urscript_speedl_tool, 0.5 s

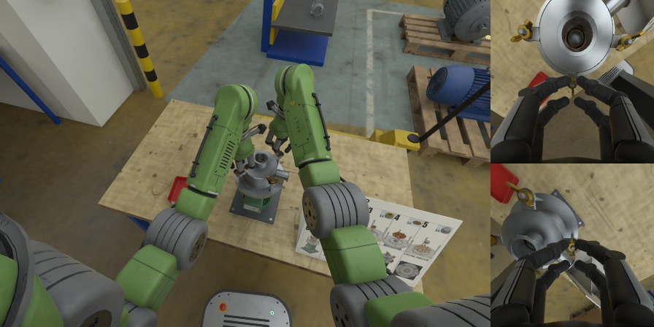R 118 600 469, 0 100 0, 84 0 55, 7, tips 19 -12 146, 18 11 147, -18 11 146, -18 -12 147. L -19 601 398, 1 100 0, 52 0 -85, 7, tips 19 13 146, 18 -10 146, -18 -12 146, -18 11 146. Base. Head 6 56. Camera 1654, 0 83 56, 100 0 0

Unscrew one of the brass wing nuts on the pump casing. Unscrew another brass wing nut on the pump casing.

speedl(in_tool([0.001, 0.000, 0.001, 0.01, 0.00, 2.23]), a=5) # right
rq_move(220) # right
set_thumb([0.000, -0.002, 0.000]) # right
set_index([0.000, 0.002, 0.000]) # right
set_middle([0.000, 0.002, 0.000]) # right
set_ring([0.000, 0.000, 0.000]) # right
speedl(in_tool([0.000, 0.000, 0.000, -0.01, -0.02, 2.23]), a=5) # left
rq_move(220) # left
set_thumb([0.000, 0.000, 0.000]) # left
set_index([0.000, -0.004, 0.000]) # left
set_middle([0.000, 0.000, 0.000]) # left
set_ring([0.000, 0.002, -0.001]) # left
set_base([0.000, 0.000, 0.000])
set_head([0.00, 0.00])
